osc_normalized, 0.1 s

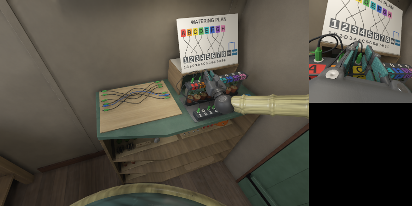R 860 -156 1073, 97 24 1, 24 -97 0, 21. Base. Camera 131 15 1520, 70 14 -70, 20 -98 0

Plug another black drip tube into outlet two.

[-0.090, -0.020, 0.010, -0.050, 0.033, -0.028, 0.63, 0.000, 0.000, 0.000]
